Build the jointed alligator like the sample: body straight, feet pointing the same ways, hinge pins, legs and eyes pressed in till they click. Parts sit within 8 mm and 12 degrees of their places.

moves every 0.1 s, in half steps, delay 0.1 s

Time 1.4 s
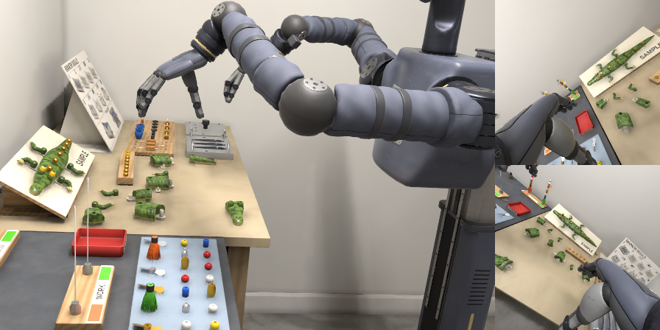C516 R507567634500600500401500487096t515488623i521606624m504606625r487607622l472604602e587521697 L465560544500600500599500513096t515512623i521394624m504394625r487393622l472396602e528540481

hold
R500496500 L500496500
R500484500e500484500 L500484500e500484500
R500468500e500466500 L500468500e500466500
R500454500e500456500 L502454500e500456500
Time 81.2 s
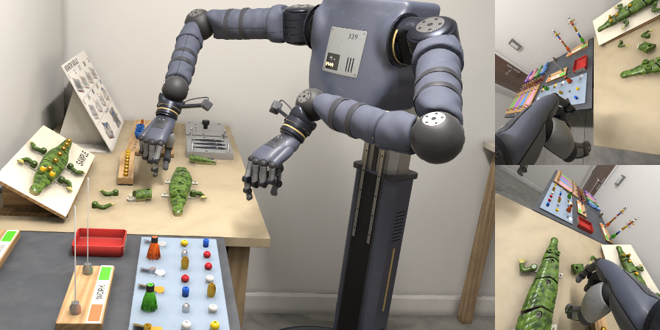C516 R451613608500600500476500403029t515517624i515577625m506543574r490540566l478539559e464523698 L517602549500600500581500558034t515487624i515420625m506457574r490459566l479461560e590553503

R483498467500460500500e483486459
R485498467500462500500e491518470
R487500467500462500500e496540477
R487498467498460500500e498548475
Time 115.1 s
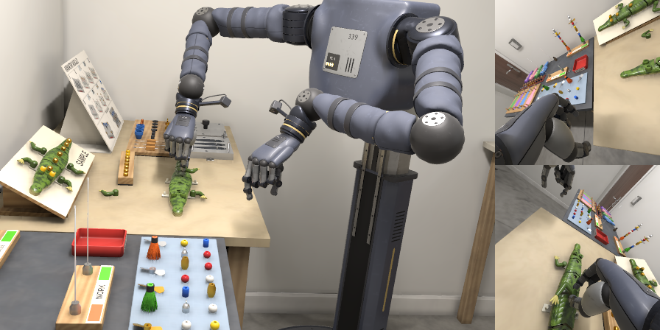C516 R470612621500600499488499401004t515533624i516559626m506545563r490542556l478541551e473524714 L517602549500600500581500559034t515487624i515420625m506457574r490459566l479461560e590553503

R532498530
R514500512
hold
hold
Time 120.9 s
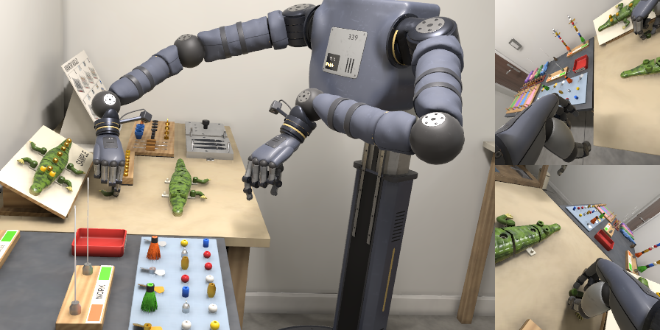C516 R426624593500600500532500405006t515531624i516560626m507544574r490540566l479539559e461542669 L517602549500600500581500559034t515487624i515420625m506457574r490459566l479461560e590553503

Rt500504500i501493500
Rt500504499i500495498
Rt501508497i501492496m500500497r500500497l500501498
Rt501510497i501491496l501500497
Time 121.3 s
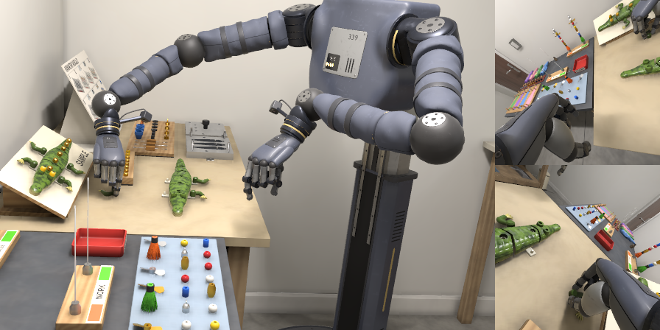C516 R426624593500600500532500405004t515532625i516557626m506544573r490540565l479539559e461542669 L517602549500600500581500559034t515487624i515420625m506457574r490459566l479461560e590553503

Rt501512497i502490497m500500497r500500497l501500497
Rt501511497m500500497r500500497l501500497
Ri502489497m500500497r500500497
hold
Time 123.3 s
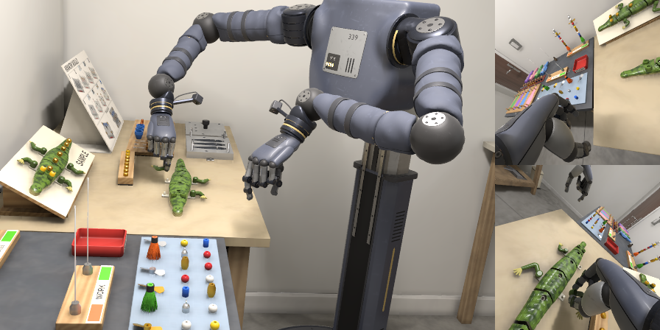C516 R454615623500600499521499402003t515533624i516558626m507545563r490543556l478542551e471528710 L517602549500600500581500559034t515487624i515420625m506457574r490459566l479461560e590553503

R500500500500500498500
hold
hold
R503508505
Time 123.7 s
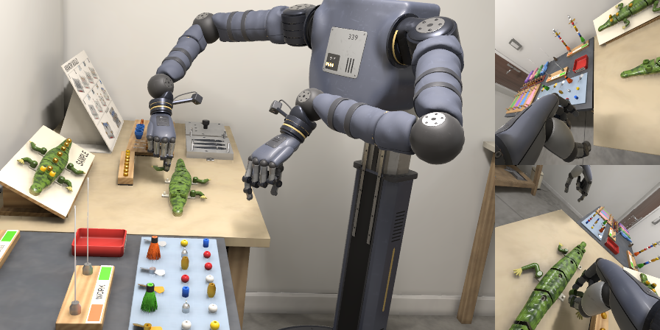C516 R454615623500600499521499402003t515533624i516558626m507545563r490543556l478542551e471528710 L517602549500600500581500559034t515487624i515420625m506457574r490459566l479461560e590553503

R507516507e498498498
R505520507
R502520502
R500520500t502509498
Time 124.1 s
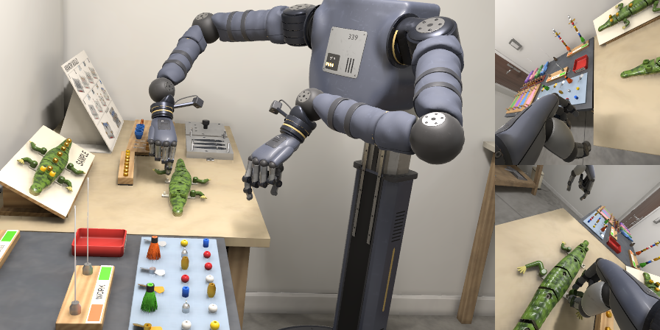C516 R455619624500600500521500402003t515533624i516558626m507545563r490543556l478542551e471528710 L517602549500600500581500559034t515487624i515420625m506457574r490459566l479461560e590553503

R500518500
R500516500
R500514500
hold
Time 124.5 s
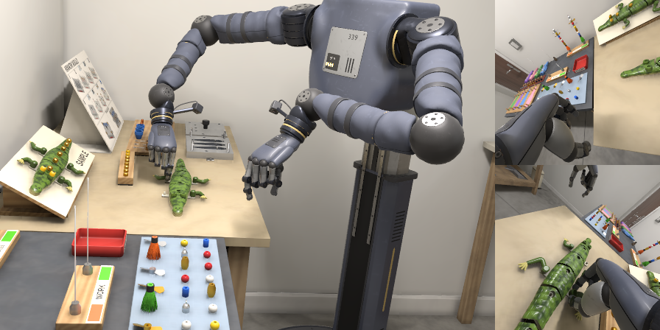C516 R455622624500600500521499402004t516532625i516557626m507545563r490543556l478542551e470530708 L517602549500600500581500559034t515487624i515420625m506457574r490459566l479461560e590553503

hold
hold
Rt500505499i500495499
Rt500501500i500499500
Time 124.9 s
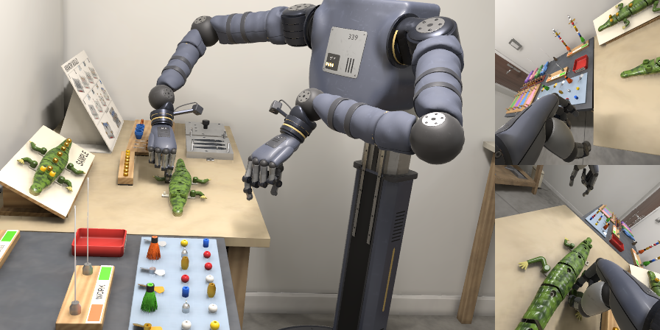C516 R455622624500600500521499402004t516532625i516557626m507545563r490543556l478542551e470530708 L517602549500600500581500559034t515487624i515420625m506457574r490459566l479461560e590553503

Rt500498500i500501500
Rt500497500i500502500
Rt500496499i500504499
Rt500493500i499510499m500500502r500499502l500499501
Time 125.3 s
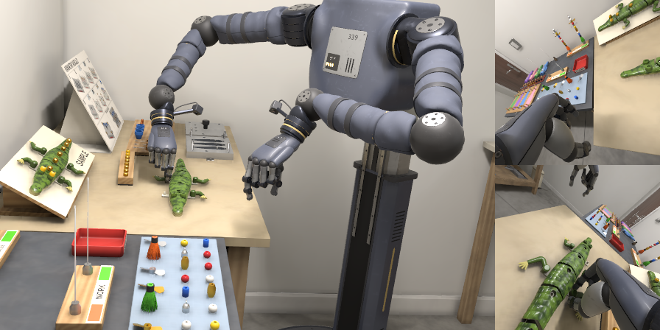C516 R455622624500600500521499402008t516529625i516560626m507545563r490543556l478542551e470530708 L517602549500600500581500559034t515487624i515420625m506457574r490459566l479461560e590553503

Rt500496500i499509499m500497504r500497503l501497503
Rt500499500i499506500m500500505r500498506l500499504
Ri500501500m500500504r500499504l500499503
Rm500500506l500501504
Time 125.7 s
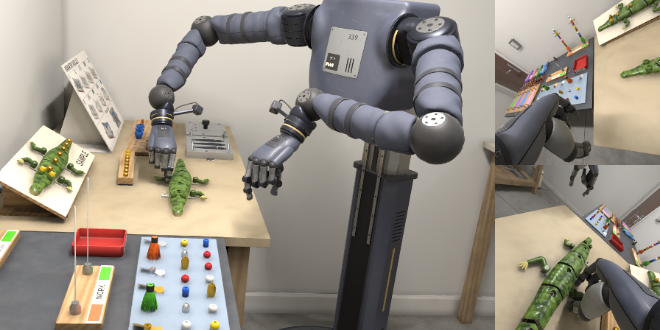C516 R455622624500600500521499402015t516526625i515568626m507544568r490541561l478540555e470530708 L517602549500600500581500559034t515487624i515420625m506457574r490459566l479461560e590553503

R500494500r500500502l501499504
R500480500m499500505r500500502l501499504
R495462503502504502500t499501500i499498500r500500504
R488448510502510502500r500500502
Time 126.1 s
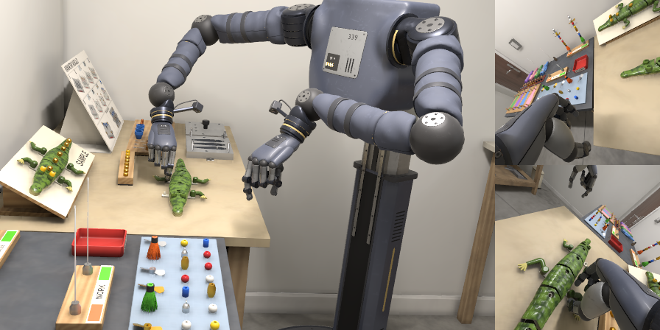C516 R455618624500600500520500402014t515526624i515568626m506543573r490540564l479539559e471528710 L517602549500600500581500559034t515487624i515420625m506457574r490459566l479461560e590553503

R469450525500524502500m500500501r500500502
R443464547500542502500i500499500
R423478562499558504500
R411484570501566504500
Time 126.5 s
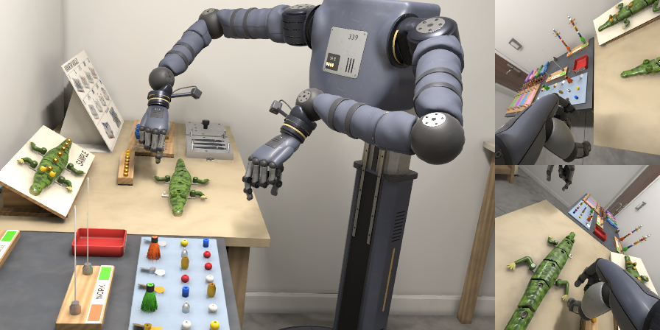C516 R443610633498600500491500400013t515527624i515567626m506543574r490540566l479539559e476524719 L517602549500600500581500559034t515487624i515420625m506457574r490459566l479461560e590553503

R407486572501568504500
R405486571501568504500
R403486569503568505500
R400488564503566505500
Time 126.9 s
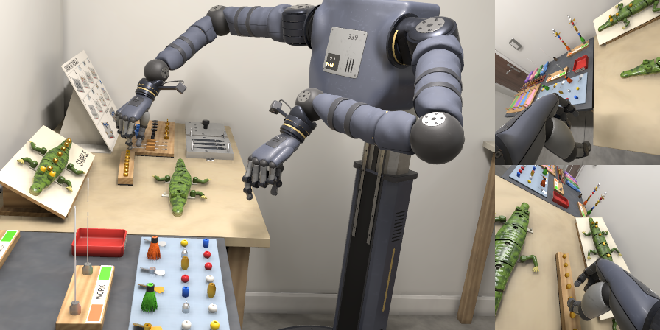C516 R423607649496600503444500417013t515527624i515566626m506543574r490540566l479539559e480522724 L517602549500600500581500559034t515487624i515420625m506457574r490459566l479461560e590553503

R393492555503560505500e483498483
R389498546506554503500e471500467 L500500500
R390500538506548503500e463504455
R401502534504542503500
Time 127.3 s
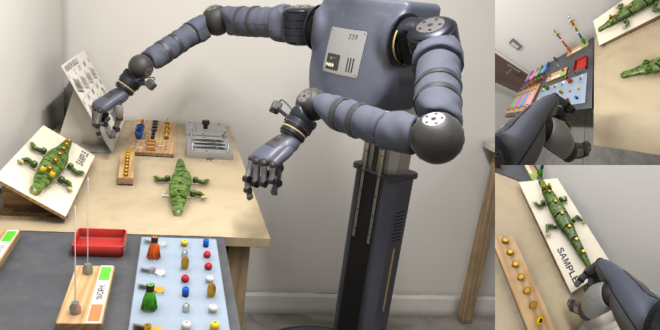C516 R400606660496600507415501447013t515527624i515566626m506543574r490540566l479539559e475522718 L517602549500600500581500559034t515487624i515420625m506457574r490459566l479461560e590553503

R421502525504534503500
R449502516504522503500
R470500507502512502500
hold
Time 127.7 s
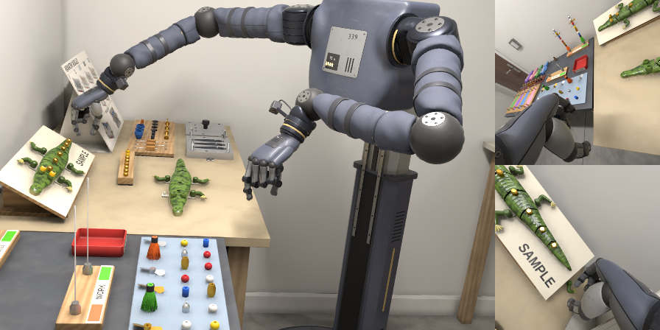C516 R387606664496599509407500463013t515527624i515566626m506543574r490540566l479539559e471524711 L517602549500600500581500559034t515487624i515420625m506457574r490459566l479461560e590553503

hold
hold
hold
R492504499498510500500
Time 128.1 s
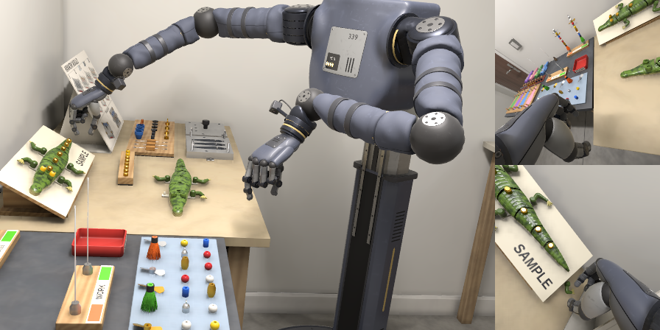C516 R387606664496599510407500463013t515527624i515566626m506543574r490540566l479539559e470524711 L517602549500600500581500559034t515487624i515420625m506457574r490459566l479461560e590553503

R482510499494520497500
R470516495490532496500
R463522494488540498500
R460532495488540500500
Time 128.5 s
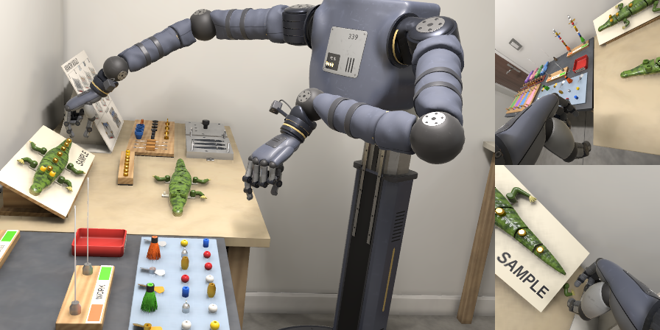C516 R381610663500600504401500485013t515527624i515566626m506543574r490540566l479539559e467527704 L517602549500600500581500559034t515487624i515420625m506457574r490459566l479461560e590553503

R465542500488536500500
R475548502490526500500
R483548503492516501500
R489540502494508501500
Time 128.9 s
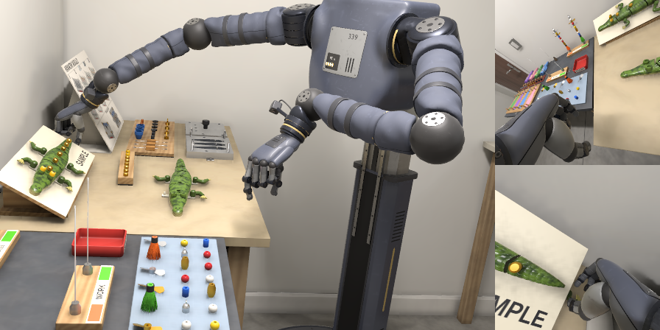C516 R376620663500600496400500505013t515527624i515566626m506543574r490540566l479539559e464534695 L517602549500600500581500559034t515487624i515420625m506457574r490459566l479461560e590553503

R496532501t500504500i500494500
R500516500498500502500t500505500
Rt500505500i500493500
R500498500500500500500t500505500i501493500
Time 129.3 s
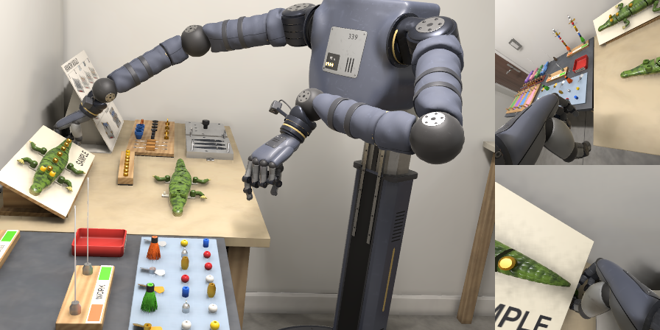C516 R375624663500600493400500506007t515531624i515562626m506543574r490540566l479539559e464537693 L517602549500600500581500559034t515487624i515420625m506457574r490459566l479461560e590553503

R500500500t500505500i501493500e497494495
Rt500501500i500496499
Rt501506498i501493497m500500499r500500499l500500499
Rt501508497i501491496m500500497r500500497l501500497
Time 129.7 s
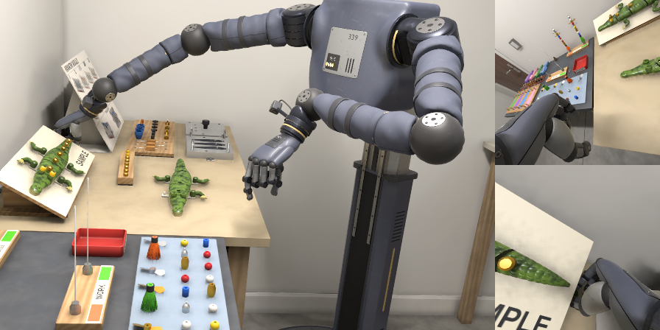C516 R375624663500600494400500506004t515532625i516558626m506543574r490540566l479539559e464536692 L517602549500600500581500559034t515487624i515420625m506457574r490459566l479461560e590553503

Rt501509497i501492497
Rt501511497i501491497m500500497r500500497
Rm500500497r500500497l501500497
Rm500500497
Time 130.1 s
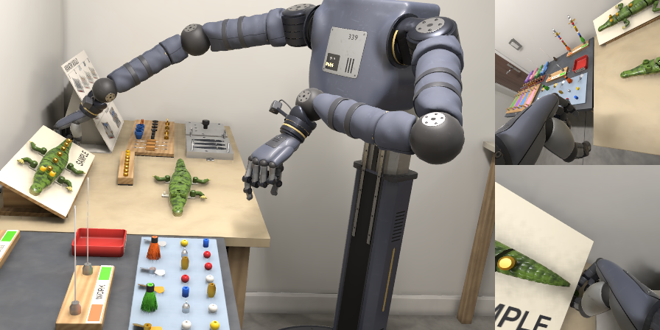C516 R375624663500600494400500506002t515533624i516557626m506544570r490540562l479539556e464536692 L517602549500600500581500559034t515487624i515420625m506457574r490459566l479461560e590553503

Rt501509498m500500497r500500497
R500498500m500500497r500501497l500501498
R500486500502500500500t502510497m500500497
R502472500504498501500m500500497r500501498l500501498
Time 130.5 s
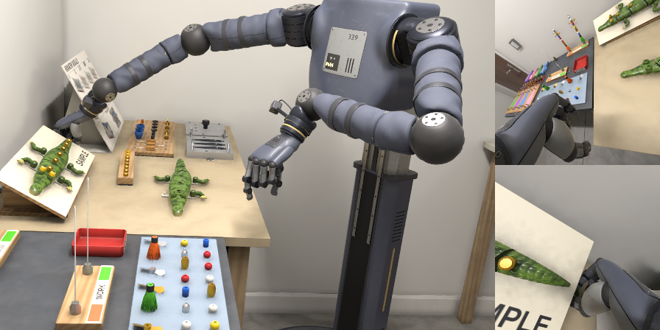C516 R375623663500600494400500506003t515533625i516557626m506544567r490541558l479540553e464535693 L517602549500600500581500559034t515487624i515420625m506457574r490459566l479461560e590553503

R510454500506492499500i502490497m500500497r499501498
R523442498508484499500l500501499
R546440491510468500500
R569450485512450502500i501490497m500501498r500501499l500501499
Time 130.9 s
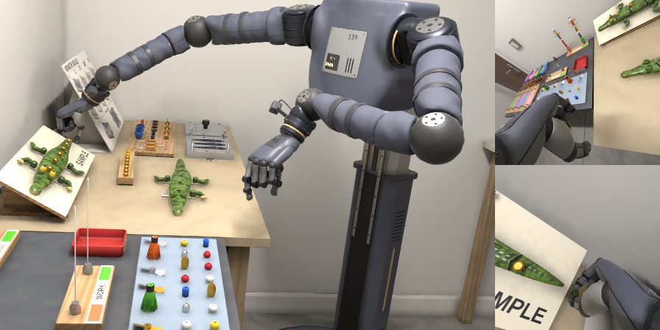C516 R378613663500600499400500497002t515533624i516557626m506544564r490542557l479541552e465530698 L517602549500600500581500559034t515487624i515420625m506457574r490459566l479461560e590553503

R584466473508442501500
R592480459504438501500
R592494444498440498500e524482538
R591502438496442497500
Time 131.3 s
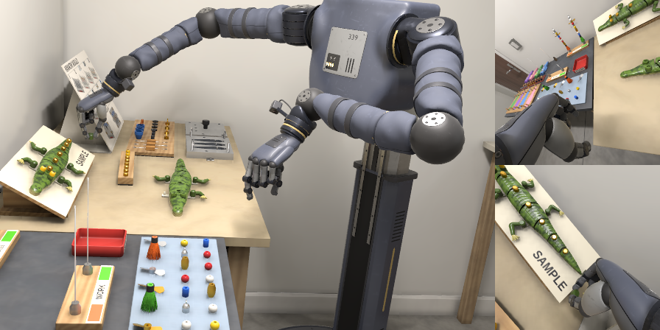C516 R399607655498600504413500451003t515533624i516557626m506545562r490542556l478541551e473523714 L517602549500600500581500559034t515487624i515420625m506457574r490459566l479461560e590553503

R590504434497442495500
R588506434497444495500
R587506429495444495500
R583508427497444495500
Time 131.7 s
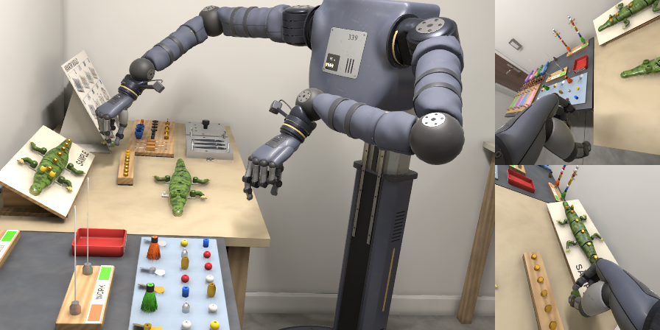C516 R418608640499600501440500420003t515533624i516557626m506545562r490542556l478541551e474523716 L517602549500600500581500559034t515487624i515420625m506457574r490459566l479461560e590553503

R578510420497446495500
R575514417497448493500e474508461
R571514416499448494500
R569512416499448496500
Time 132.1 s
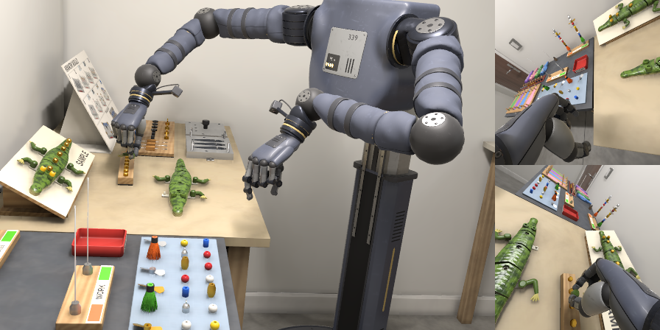C516 R434610623502600500476500403003t515533624i516557626m506545562r490542556l478541551e469525709 L517602549500600500581500559034t515487624i515420625m506457574r490459566l479461560e590553503

R571514416499450496500
R569514416499450496500
R564514419501452496500
R559512427501456496500e477518429
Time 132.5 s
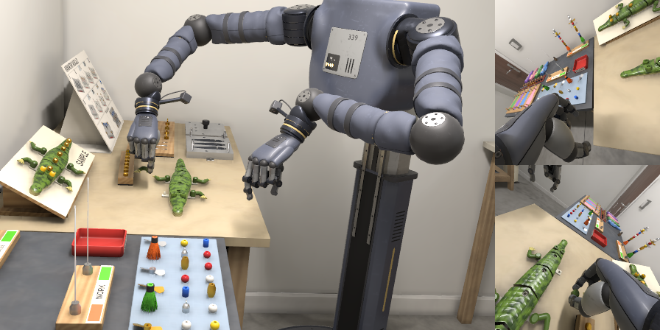C516 R447613607505600501509500400003t515533624i516557626m506545562r490542556l478541551e465529699 L517602549500600500581500559034t515487624i515420625m506457574r490459566l479461560e590553503

R543508446498468498500
R528504468498480500500
R512502488
R503500496500498500500
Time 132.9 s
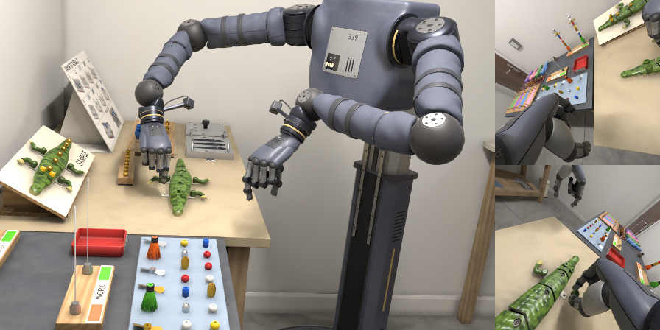C516 R456614597506600502530500405003t515533624i516557626m506545562r490542556l478541551e462533687 L517602549500600500581500559034t515487624i515420625m506457574r490459566l479461560e590553503

R500500500
hold
R502500500500502500500
R508506503500508500500
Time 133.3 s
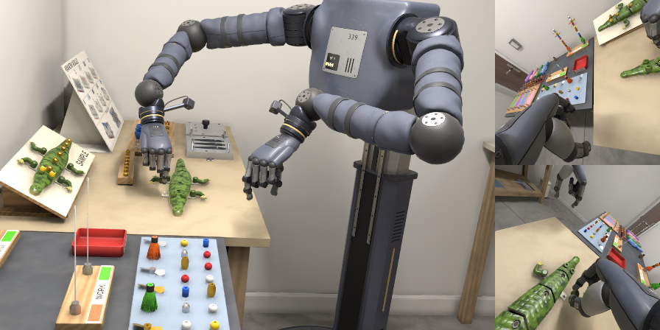C516 R456615597506600502530500405003t515533624i516557626m506545562r490542556l478541551e462533687 L517602549500600500581500559034t515487624i515420625m506457574r490459566l479461560e590553503

R512512504500512500500
R512518504500510500500
R506522503
R502522500500502500500
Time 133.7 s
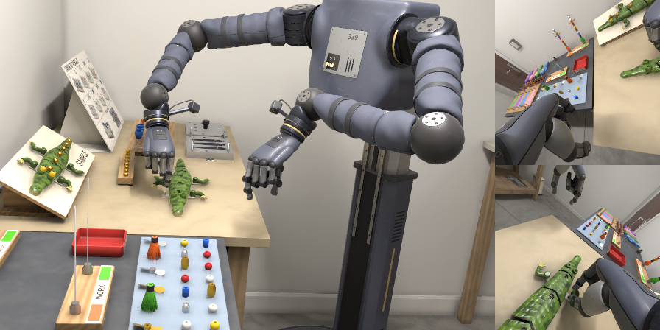C516 R458618597506600501524500403003t515533624i516557626m506545562r490542556l478541551e462533688 L517602549500600500581500559034t515487624i515420625m506457574r490459566l479461560e590553503

R500520500
R500516500
R500514500
hold
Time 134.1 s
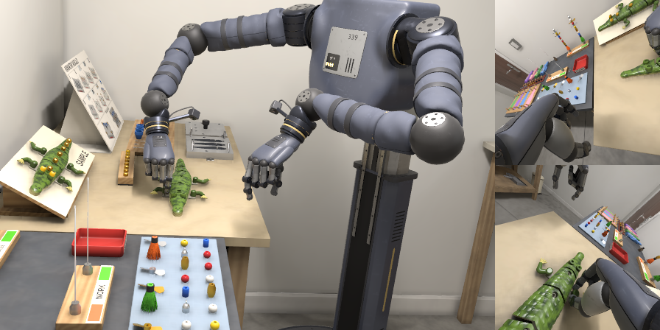C516 R458622597506600502523500403003t515533624i516557626m506545562r490542556l478541551e462536687 L517602549500600500581500559034t515487624i515420625m506457574r490459566l479461560e590553503

hold
hold
Rt501505499i501495499
Rt499500500i500499500
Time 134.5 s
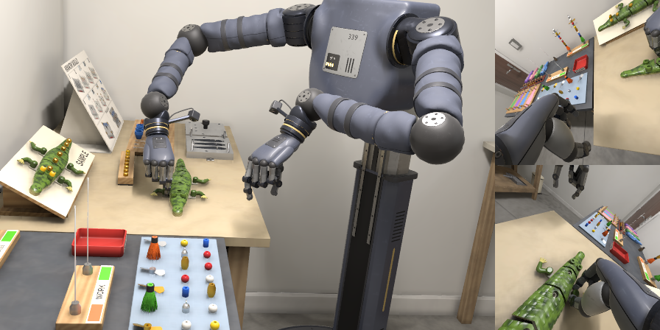C516 R458622597506600502523500403003t515533624i516557626m506545562r490542556l478541551e462536687 L517602549500600500581500559034t515487624i515420625m506457574r490459566l479461560e590553503

Rt500498500i500501500
Rt500497500i500502500
Rt500497499i499504499
Rt500494500i499509499m500500502r500499502l500499501
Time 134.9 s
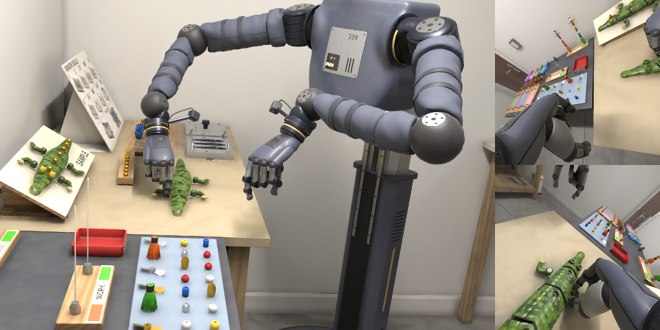C516 R458622597506600501523500403007t515531624i516559626m506545562r490542556l478541551e462536687 L517602549500600500581500559034t515487624i515420625m506457574r490459566l479461560e590553503

Rt500497500i499508499m500497504r500497503l501497503
Ri499504500m500500506r500499506l500498505
Rt500501500m500498506r500499504
Ri500499500m500500507r500500503l500500502
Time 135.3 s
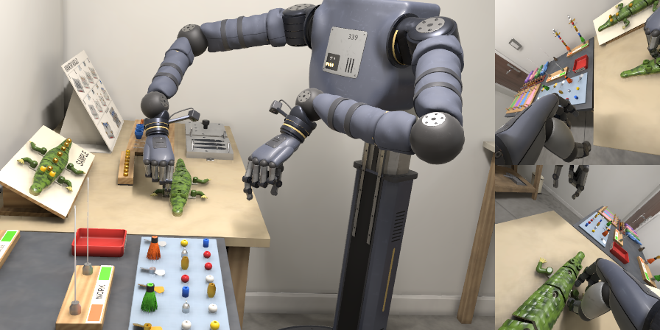C516 R458622597506600501523500403013t515527624i515567626m506543568r490540561l478539555e462536687 L517602549500600500581500559034t515487624i515420625m506457574r490459566l479461560e590553503

R500492500r500500502l501500502
R502480500500500502500m500501504r500500502
R502458500499500506500r500500502
R502436500499500508500r500500502l500500502e497458518
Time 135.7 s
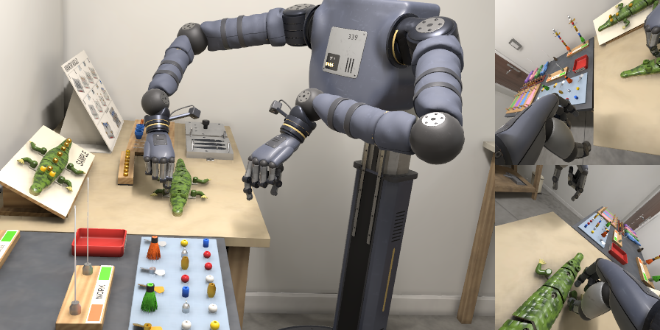C516 R458618597504600501523500403012t515528624i515566625m507543574r490540564l479539557e462533688 L517602549500600500581500559034t515487624i515420625m506457574r490459566l479461560e590553503

R500434502499500508500r500500502e499458520
R502448500r500500502e500470514
R502470500500500502500l500500501
hold
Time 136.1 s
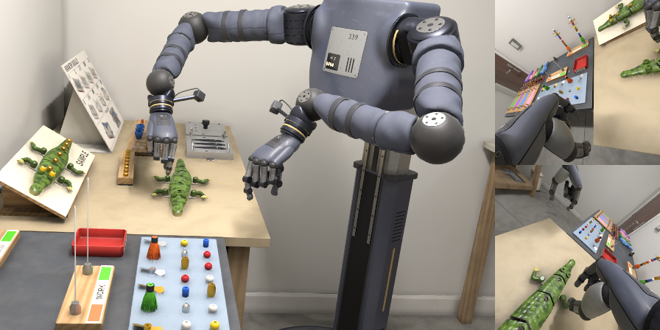C516 R458606597500600500523500403012t515528624i515566625m507543574r490540566l478539559e462526691 L517602549500600500581500559034t515487624i515420625m506457574r490459566l479461560e590553503

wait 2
R500500500
Rt500499500i500502500
Rt500491502i499511502
Rt500477502i499525501
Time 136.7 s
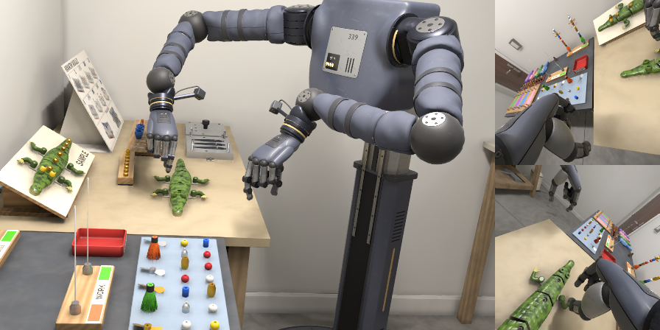C516 R458606597500600500523500403013t515527624i515567626m507543574r490540566l478539559e462526692 L517602549500600500581500559034t515487624i515420625m506457574r490459566l479461560e590553503

Rt500466500i500533499
Rt500469497i501528496
hold
hold
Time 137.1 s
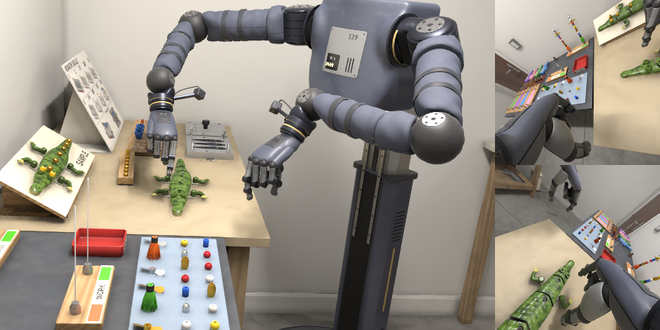C516 R458606597500600500523500403061t515496625i514600625m507544574r490540566l478539559e462526692 L517602549500600500581500559034t515487624i515420625m506457574r490459566l479461560e590553503

hold
hold
R494502511500508500500t500507501i500492500
R486504526500518500500t500511501i500489500
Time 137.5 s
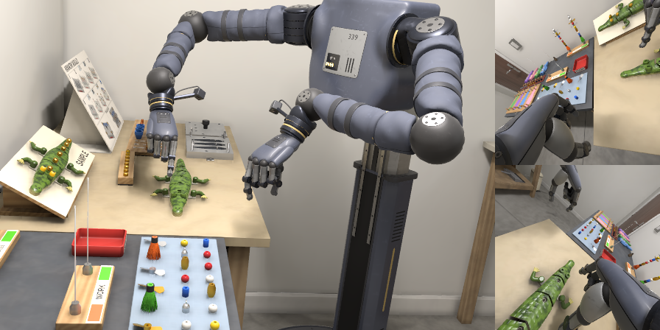C516 R458606597500600500523500403069t515488623i515601625m507544574r490540566l478539559e462526692 L517602549500600500581500559034t515487624i515420625m506457574r490459566l479461560e590553503

R473506550498534500500t500514501
R462508571498550500500t500511497i500489490
R455512590498562500500t500511490i500487482
R449514597498568502500t501513483i501489484
